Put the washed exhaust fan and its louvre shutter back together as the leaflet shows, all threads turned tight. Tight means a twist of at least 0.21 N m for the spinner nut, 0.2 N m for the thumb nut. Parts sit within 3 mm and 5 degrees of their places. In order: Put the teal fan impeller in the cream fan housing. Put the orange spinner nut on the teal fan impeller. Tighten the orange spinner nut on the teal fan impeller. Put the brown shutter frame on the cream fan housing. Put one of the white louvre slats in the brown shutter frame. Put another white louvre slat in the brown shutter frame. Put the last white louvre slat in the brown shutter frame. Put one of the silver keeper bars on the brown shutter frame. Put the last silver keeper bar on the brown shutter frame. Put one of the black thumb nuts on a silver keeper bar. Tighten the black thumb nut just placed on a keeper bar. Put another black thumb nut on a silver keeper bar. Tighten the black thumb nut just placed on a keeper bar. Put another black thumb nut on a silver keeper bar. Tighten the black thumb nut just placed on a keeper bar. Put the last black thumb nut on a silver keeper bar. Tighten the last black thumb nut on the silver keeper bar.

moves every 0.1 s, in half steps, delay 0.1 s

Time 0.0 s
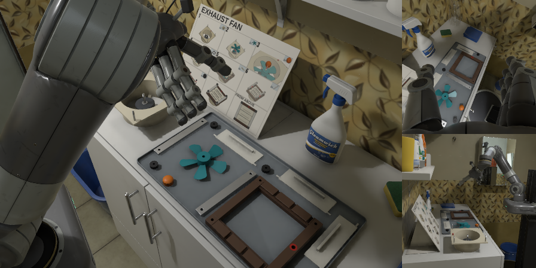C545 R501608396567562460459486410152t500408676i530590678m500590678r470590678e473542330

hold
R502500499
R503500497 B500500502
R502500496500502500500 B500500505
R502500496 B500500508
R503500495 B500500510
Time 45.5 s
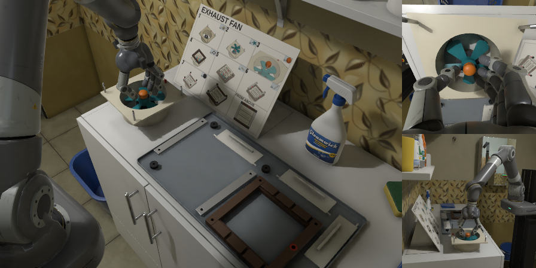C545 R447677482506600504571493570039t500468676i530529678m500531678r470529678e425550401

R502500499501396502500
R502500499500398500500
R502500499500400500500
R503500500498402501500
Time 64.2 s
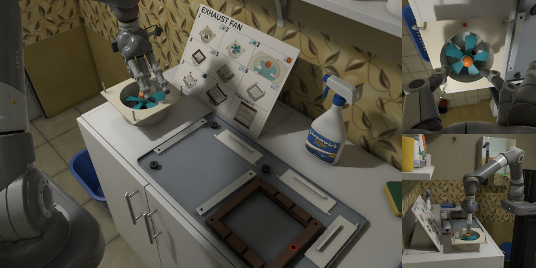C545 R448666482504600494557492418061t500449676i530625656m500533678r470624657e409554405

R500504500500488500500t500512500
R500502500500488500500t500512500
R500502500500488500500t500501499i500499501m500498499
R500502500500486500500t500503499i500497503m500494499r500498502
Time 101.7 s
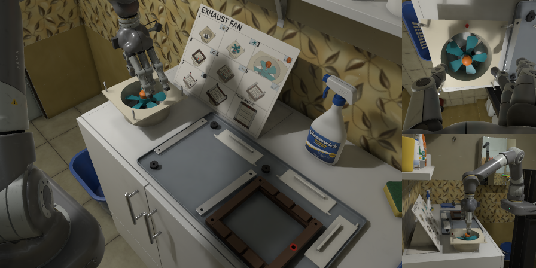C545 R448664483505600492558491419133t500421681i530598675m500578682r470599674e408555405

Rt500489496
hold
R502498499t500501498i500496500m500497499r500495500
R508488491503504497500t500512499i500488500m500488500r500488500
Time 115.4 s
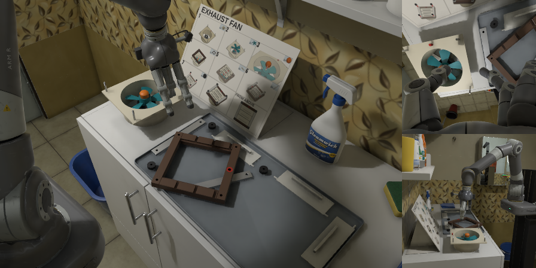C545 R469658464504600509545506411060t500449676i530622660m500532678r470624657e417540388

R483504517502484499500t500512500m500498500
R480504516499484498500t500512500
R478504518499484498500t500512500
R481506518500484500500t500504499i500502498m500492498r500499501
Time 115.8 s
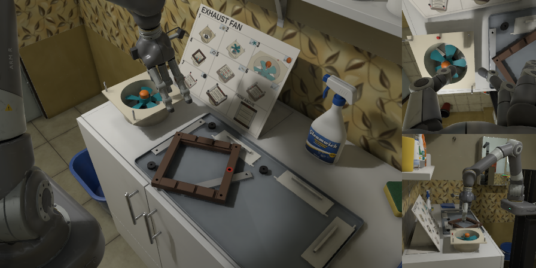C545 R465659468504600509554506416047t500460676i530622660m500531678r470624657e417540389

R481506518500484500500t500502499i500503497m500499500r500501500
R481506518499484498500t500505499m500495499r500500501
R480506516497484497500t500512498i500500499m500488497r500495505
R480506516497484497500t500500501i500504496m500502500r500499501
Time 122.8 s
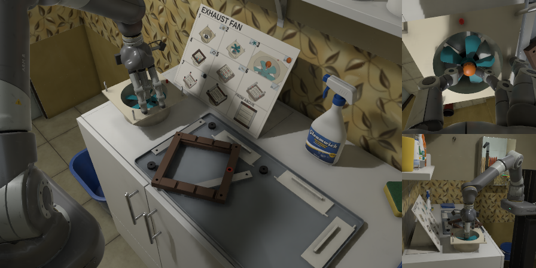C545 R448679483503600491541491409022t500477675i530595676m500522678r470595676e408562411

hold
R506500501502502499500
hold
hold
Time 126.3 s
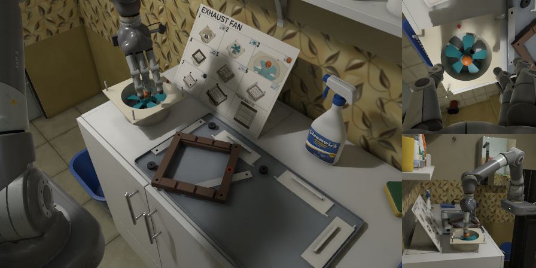C545 R449663483504600491539491408143t500416680i530596676m500583681r470595676e408556406

Rt500489495i500495502
Rt500493497
R500498500t500500499i500494501m500497500r500495501
R500492497t500511499i500487500m500488500r500488500
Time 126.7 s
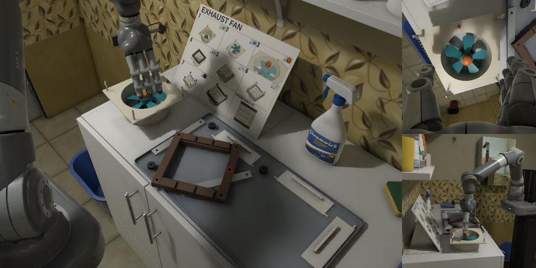C545 R449663483504600491539491408152t500408676i530590678m500589678r470590678e408556406

R502486493503498500500t500512500i500488500m500488500r500488500
R504484486507494499500t500510499i500489499m500489499r500490499
R506488482510494500500t500508499i500489499m500490499r500490499
R508492481510492500500t500507500i500488500m500489500r500489500
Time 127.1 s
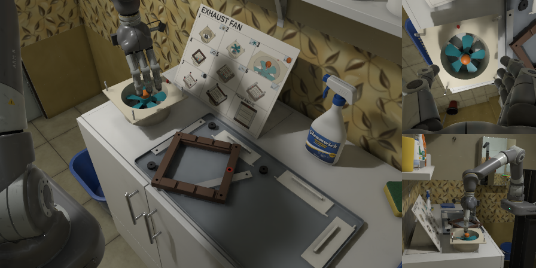C545 R449660481504600496542495409129t500421676i530573678m500574678r470575678e408551402

R508494478512492498500t500507500i500487500m500488500r500488500
R508496475512492498500t500507500i500487500m500487500r500487500
R508496475512490498500t500508500i500487500m500488500r500488500
R510498477512490498500t500508500i500487500m500488500r500488500
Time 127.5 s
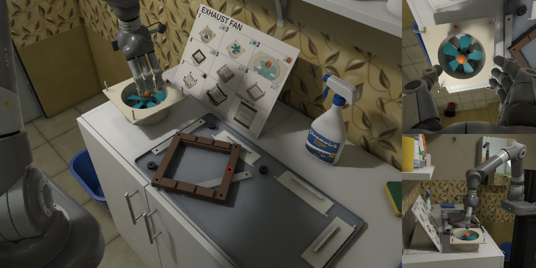C545 R451660476505600505548502412107t500429676i530558678m500559678r470560678e408545394

R508500475513490497500t500509499i500487500m500488500r500488500
R509500472512490496500t500510499i500488500m500488500r500488500
R507500471510490497500t500511500i500488500m500488500r500488500
R510502471510488497500t500511500i500488500m500488500r500488500
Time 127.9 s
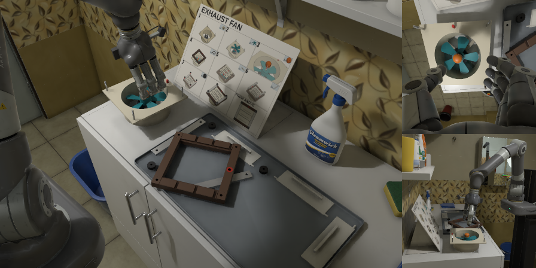C545 R453660470507599515555509417083t500439676i530544678m500546678r470546678e410539386

R513502469509488495500t500511500i500488500m500488500r500488500
R514502466507488497500t500511500i500488500m500488500r500488500
R511502466505486496500t500512500i500490500m500488500r500488500
R512504464505486496500t500512500i500495500m500495500r500495500
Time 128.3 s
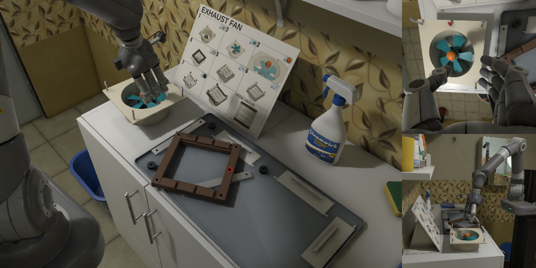C545 R456660464508597522564512424057t500451676i530530678m500532678r470532678e413534379

R514506463503486495500t500512500i500497500m500495500r500495500
R515506462501486494500t500512500r500497500
R514506460501486494500t500512500
R513506462499484496500t500502500i500499500
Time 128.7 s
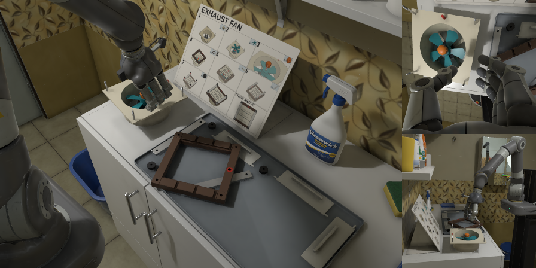C545 R459662455509597524572511431039t500464676i530527678m500527678r470527678e416531372

R514506463497484497500t500508498i500494499m500494499r500494499
R517508463496486495500t500502500i500501500m500499500r500499500
R515508462495486494500t500509498i500497499m500497499r500497499
R514506463493486495500t500501501i500502501m500502501r500502501
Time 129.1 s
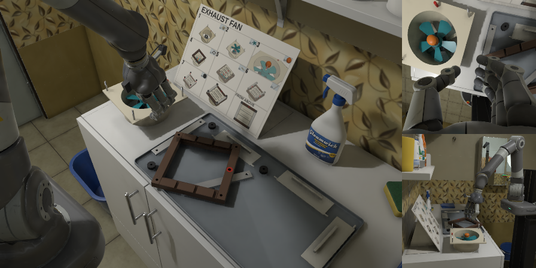C545 R462663447510597523580506440031t500470675i530525677m500524678r470524678e418529368

R514508466493488498500t500502500i500499500m500499500r500499500
R514510466492488496500t500500501i500502501m500502501r500502501
R514510466492486496500
R512510467490486498500m500502500r500502500
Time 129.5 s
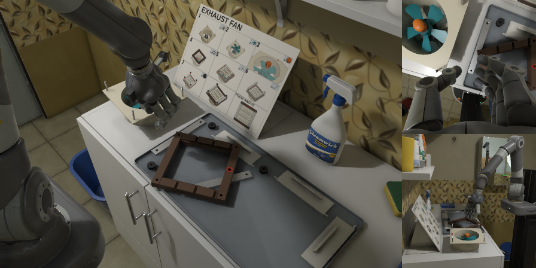C545 R465665439510598519586501449030t500471676i530526678m500525678r470525678e420529366

R513510469490488498500
R513510472490488498500
R510510471489488499500
R510512474489490499500
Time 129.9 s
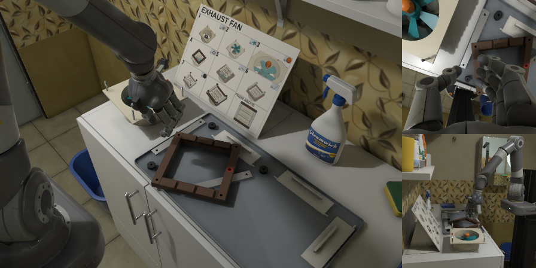C545 R468667432510599513590497457031t500472676i530526678m500526678r470527678e421529367

R511512476489490499500
R511512476487490500500
R511514476487490500500
R509516480489492499500
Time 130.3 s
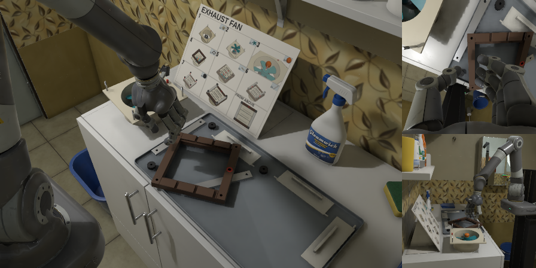C545 R470670427509599505593493465032t500472676i530526678m500527678r470527678e422530370

R506516482490492500500
R505520483490494500500
R506522485493496501500
R504520489496496501500
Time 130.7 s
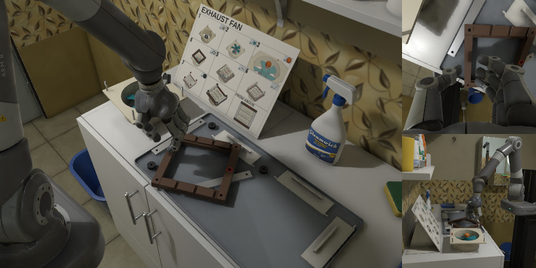C545 R472675423509600498595491470032t500472676i530526678m500527678r470527678e423532374

R502518493
R500516497499498498500
R502512499
R500506500
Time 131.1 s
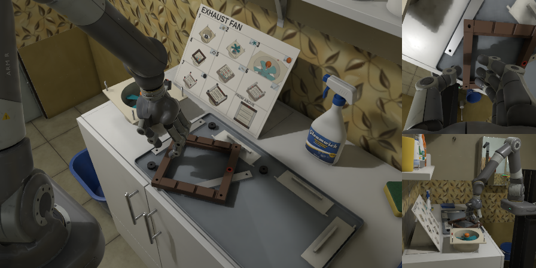C545 R472678422510600497595490472032t500472676i530527678m500527678r470527678e423533377

hold
hold
R500520500
R501542502
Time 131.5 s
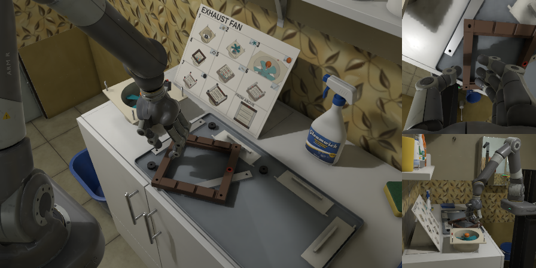C545 R472680422510599497595490472032t500472676i530527678m500527678r470527678e423534378

R501548502
R501542502501502502500
R500530500
R500520500500500500500
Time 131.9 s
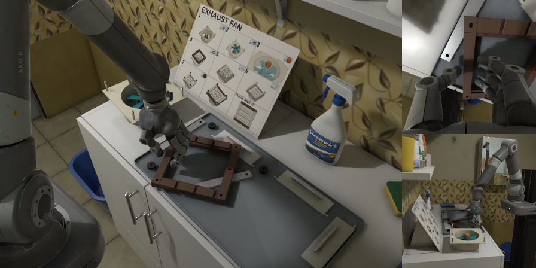C545 R472689422509600497595491471032t500472676i530527678m500527678r470527678e426539386

R500512500
R499506498
R500502500
hold
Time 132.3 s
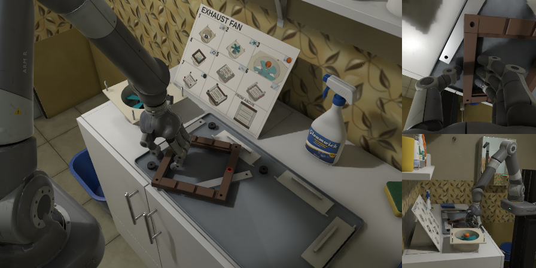C545 R472691422509600497595490471032t500472676i530527678m500527678r470527678e427540387

R500500500t500504500i500495500m500496500r500496500
Rt500505500m500495500r500495500
Ri500495500r500495500
Rt500505500i500494500m500495500r500495500
Rt500499500i500495500m500495500r500495500
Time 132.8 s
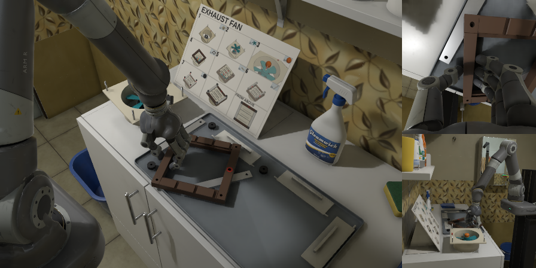C545 R472691422509600497595490471023t500475676i530522678m500522678r470522678e427540387

Rt500499500i500494500m500495500r500495500
Rt500501500i500499500m500499500r500499500
Rt500511497i500496499m500497499r500497499
Rt500520492i500493496m500494497r500494497
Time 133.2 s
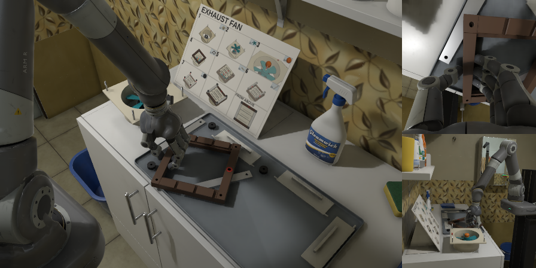C545 R472691422509600497595490471018t500477676i530519679m500519678r470519678e427539387

Rt500526489i500488495m500489496r500489496
Rt500524490
R500492500i500487496m500488496r500488496
R500484500
R500482500i500487495
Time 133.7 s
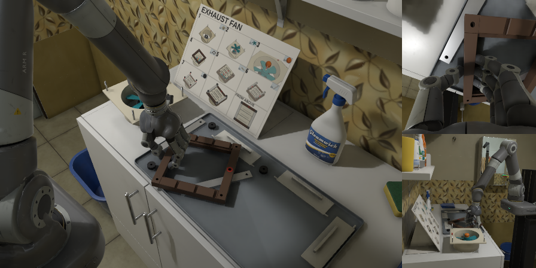C545 R472690423509600497595490471017t500479675i530519678m500519678r470519678e426539386

R502480499i500486495
R502472499
R500464500
R500464500
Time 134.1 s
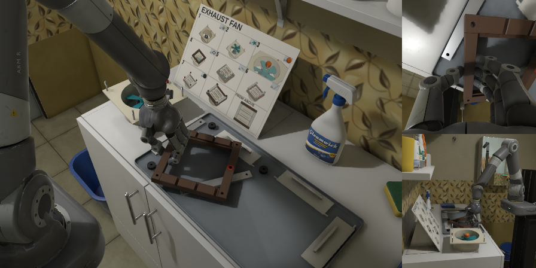C545 R472685422509600497595491471017t500479675i530519678m500519678r470520678e425537383

R500470500
R500484500
hold
hold
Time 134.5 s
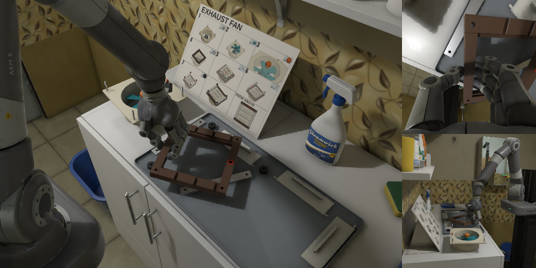C545 R472680422509600497595491471017t500479675i530519679m500519678r470520678e424534378

R495476507499496498500
R487452516500490497500
R471436531502482499500
R455434546500472500500
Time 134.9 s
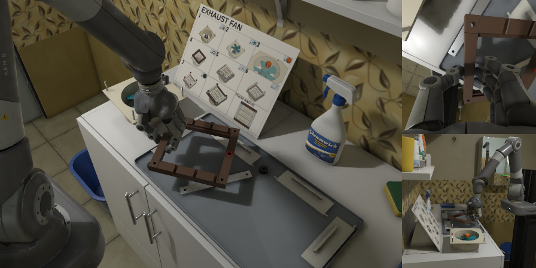C545 R470673425509600498597490476017t500479675i530519679m500520678r470520678e422532375

R448436557502466499500
R448440560500466497500t500521491r500486494
R447448558500466497500
R445458560502466499500
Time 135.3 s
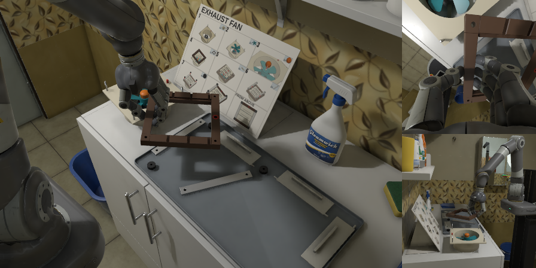C545 R457658439510599502599489504017t500479675i530519679m500519678r470519678e418529366

R445468560502464499500
R445476560500464497500
R447484558502466496500
R447492558502466496500
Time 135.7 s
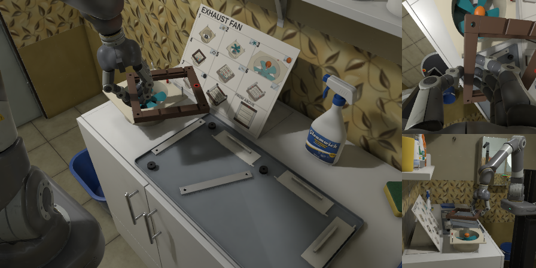C545 R445653452511599505594488531017t500479675i530519679m500519678r470519678e415530369

R447502558502466496500
R448512557502466496500
R452526552502470496500
R461534541503476497500
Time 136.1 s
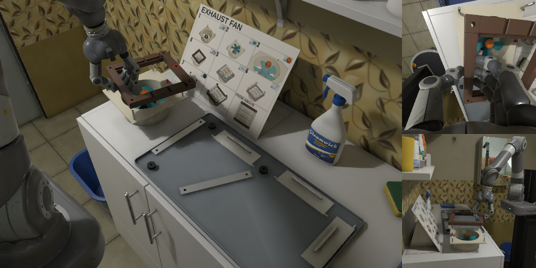C545 R434655465512599508583485553017t500479675i530519679m500519678r470519678e412533377

R477536526503484497500
R489530512502492499500
R497518503
hold
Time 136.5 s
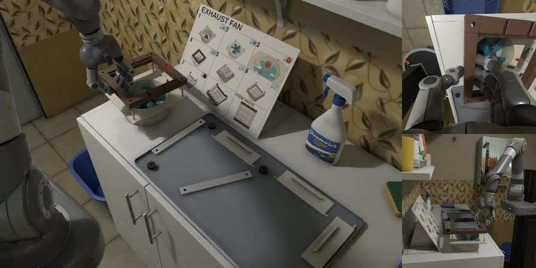C545 R430662468512599510579485560017t500479675i530519679m500519678r470519678e411536382

Ri500485494m500486495r500487495
hold
R500500500502500499500
R500512503503500497500
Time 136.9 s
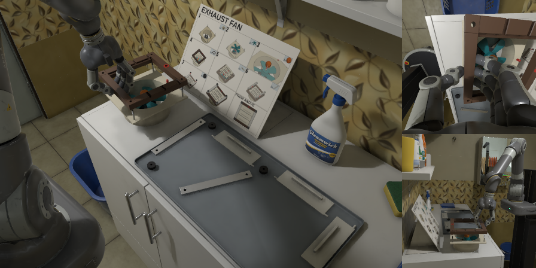C545 R430662468512599510579485559017t500479675i530519679m500519678r470519678e411536382

R500522503
R498522501e490508510
R500516500503500500500e492504506
R500512500
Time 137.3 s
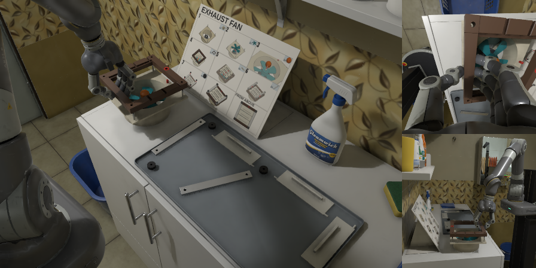C545 R430667469512599511579483559017t500479675i530519678m500519678r470519678e410537384

R500514500
R500518500
R500520500
R500518500
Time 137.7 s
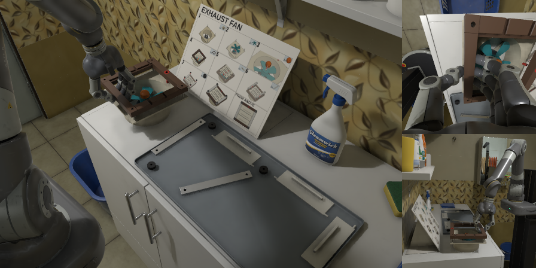C545 R430671469512599512579483559017t500479675i530519678m500519678r470519678e410539386

R500516500
R500514500
R500512500
R501510502498500501500
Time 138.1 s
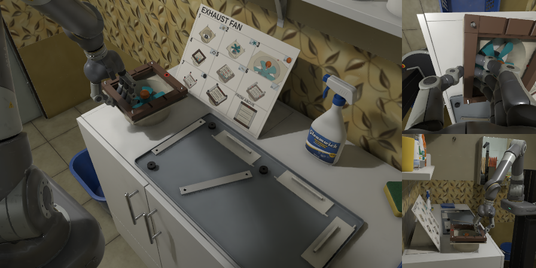C545 R430674469512599512579483559017t500479675i530519678m500519678r470519678e409540388

R503508503497500505500
Rt500520492
R501500502
hold
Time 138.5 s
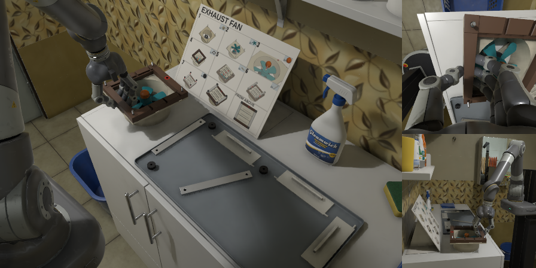C545 R430675469510599510579486559017t500479675i530519678m500519678r470519678e411541390

hold
R500500500500500500500t500511497i500493498m500493498r500493498
Rt500501500i500500501m500500501r500500501
Rt500499500i500502500m500502500r500502500
Rt500497500i500503500m500503500r500503500
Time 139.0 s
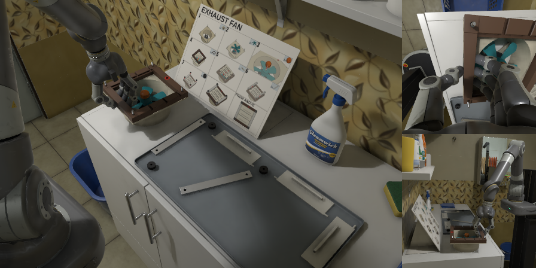C545 R430675469510599510579486559019t500477676i530520679m500520679r470520679e411541390

Rt500497499i500504499m500504499r500504499
Rt500493499i500508499m500508499r500507499
Rt500492500r500506500
Rt500495500m500505500
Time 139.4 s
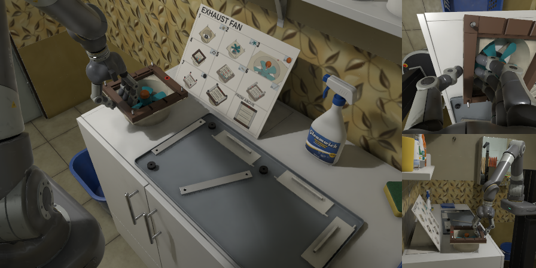C545 R430675469510599510579486559029t500473675i530525678m500525678r470525678e411541390

hold
Rr500501500
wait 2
R500482500
R500464500
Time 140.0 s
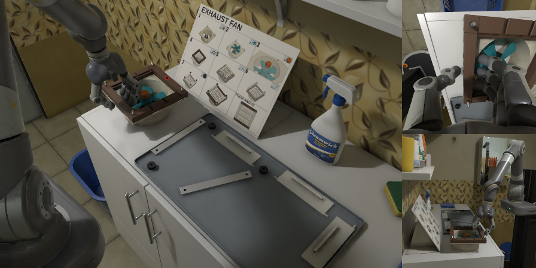C545 R430674469510599510579486559036t500469675i530529678m500529678r470528678e411540389

R502454499
R502456499
R500466500
R500476500
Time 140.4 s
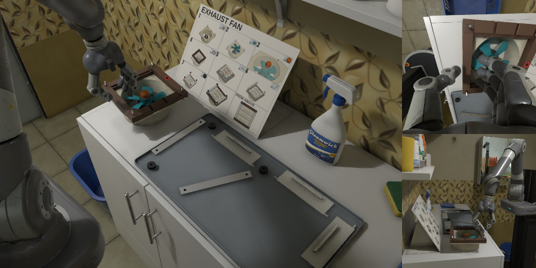C545 R430666469510599510579486559036t500469675i530529678m500529678r470528678e411538385

R500486500
hold
hold
hold
Rt500497502i500505502m500503501r500505502
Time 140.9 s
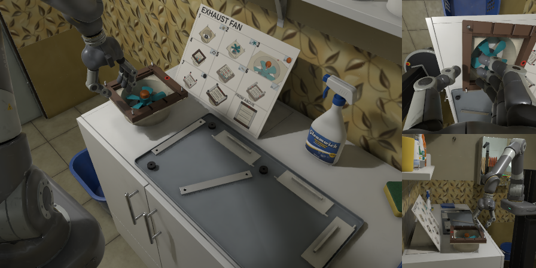C545 R430663469510599510579486559036t500469675i530529678m500529678r470528678e411537383

Rt500483506i500521504m500518505r500521504
Rt500460506i500558500m500539505r500558500
Rt500445500i500575489m500548501r500581484
Rt500453495i500568480m500545495r500573476
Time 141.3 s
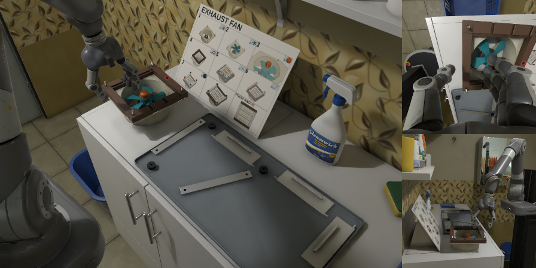C545 R430663469510599510579486559100t500438682i530578681m500562684r470579681e411537383

Rt500469493i500544478
Ri500521485r500519487
Ri500511491r500507494
hold
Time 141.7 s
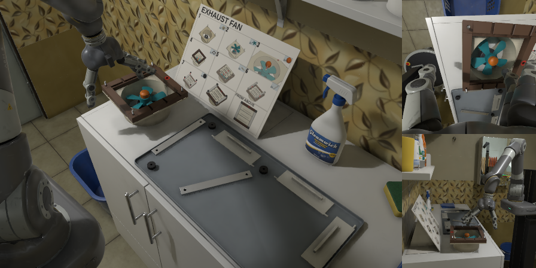C545 R430663469510599510579486559152t500410677i530621661m500589678r470622659e411537383

R506494498501504502500t500507500m500492500
R515484496504512502500t500512500m500488500r500501499
R525480490507522502500t500512500m500489500
R531486488511528504500t500510499m500489499
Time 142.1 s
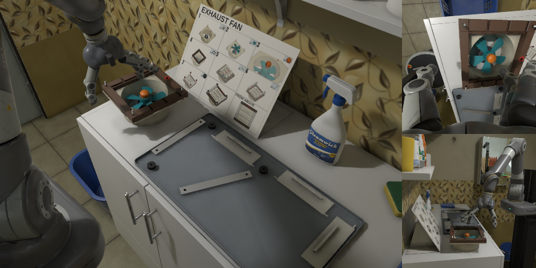C545 R433661468510599512585485551136t500419676i530623659m500578678r470624657e412535380

R536492487514532504500t500507500m500489500
R539496484512534506500t500506500m500489500
R537498485512532506500t500506500m500488500
R538500487512532506500t500507500m500488500
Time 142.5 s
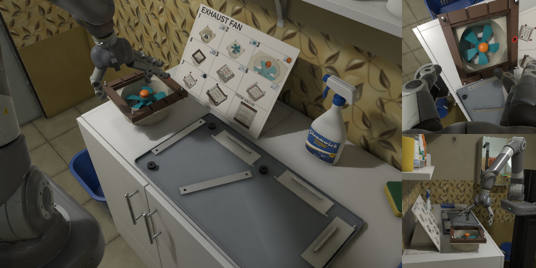C545 R440659466510598518594485530119t500425676i530623659m500567678r470624657e414533377

R538502487512534506500t500508500m500488500
R538502487511534507500t500508499m500488500
R537502485511532507500t500509499m500488499
R540502486511534507500t500509499m500488494
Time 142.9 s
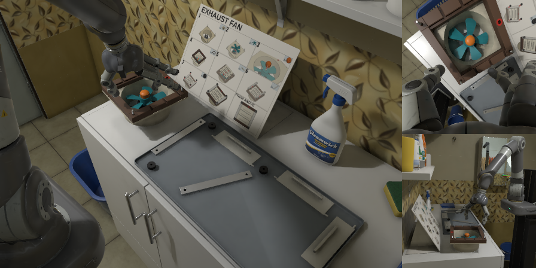C545 R450660462510596525599489501093t500435676i530623659m500551678r470624657e416531373

R540502486509534508500t500509500m500488489
R537502485509534508500t500510500m500487483
R538504487508534507500t500510500m500489487
R538504487508532507500t500510499m500489492
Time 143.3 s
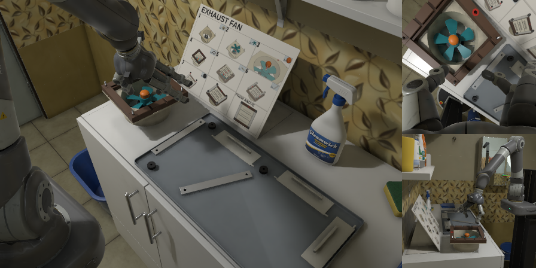C545 R457660460511595528597495477069t500443676i530623659m500536664r470624657e418531372

R538506487508534509500t500512492m500490498
R540504486508534509500t500512488m500488500
R540504486506534508500t500513484m500495500
R538506487506534508500t500512488m500495500
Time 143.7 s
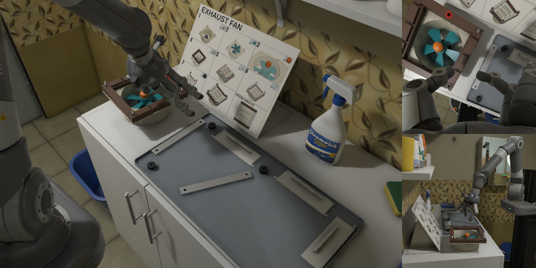C545 R467662457513594530586504450039t500460665i530623659m500523660r470624657e420531372

R538506487506534508500t500509493m500497500
R540506486506534508500t500507498
R538506487505534509500t500505500
R538508487503534507500t500505501
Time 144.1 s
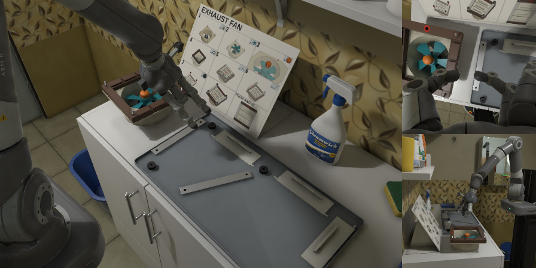C545 R475663454515594531572511432027t500469657i530623659m500520660r470624657e421531373

R540508489503534507500t500507500
R538506487505534509500
R540506486505534509500t500505500
R540508486502534509500t500500499m500498499
